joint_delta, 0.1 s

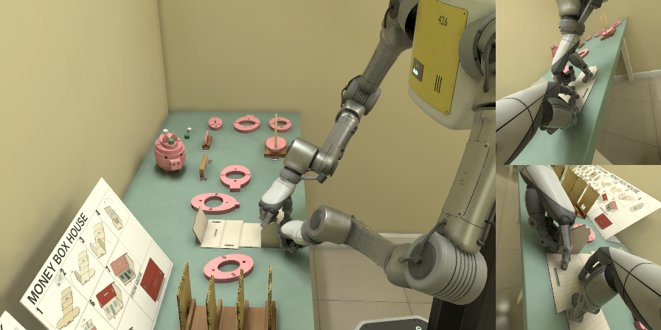R joints 4 38 -55 108 5 -44 32, 436 -153 763, 1 0 -100, 83 56 1, 16, tips 16 27 120, 18 72 121, 7 47 78, -11 43 70. L joints 24 30 -84 98 0 -30 46, 401 -38 760, 0 -17 -99, -55 83 -14, 0, tips 27 -86 101, 32 -120 130, 6 -44 69, -11 -40 63. Torso joints 871. Base. Camera 632 1018 1606, -9 -88 -47, -99 11 -2

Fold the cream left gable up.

R499502499497501505498506t499496503i498505503m500500500r500500500 L490498503484491513496500t500500501i500501500m500500499r500500501 B500500500
